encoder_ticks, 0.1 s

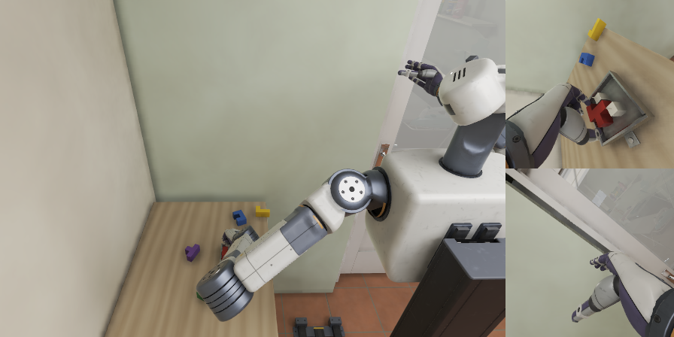R joints 70 41 -41 132 -159 74 -35, 550 -94 690, 60 79 7, 79 -61 2, 96, tips 15 -12 123, 21 106 124, 4 106 125, -13 107 122, -28 104 102. L joints -51 52 11 115 -1 -39 37, 305 504 60, 1 40 -91, -100 1 0, 34, tips 15 -13 124, 15 -80 125, 6 -43 74, -10 -40 66, -21 -39 59. Torso joints 902. Camera -461 461 984, 82 -4 -57, -3 -100 2
2848,2517,1584,3547,237,2890,1645,96,15,-12,123,21,106,124,4,106,125,-13,107,122,-28,104,102,1471,2645,2174,3354,2035,1604,2465,34,15,-13,124,15,-80,125,6,-43,74,-10,-40,66,-21,-39,59,902

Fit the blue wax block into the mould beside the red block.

2850,2515,1583,3543,239,2890,1644,96,15,-12,123,21,106,124,4,106,125,-13,107,122,-28,104,102,1490,2693,2179,3372,2101,1563,2486,54,15,0,124,15,-94,125,6,-43,74,-10,-40,66,-21,-39,59,900
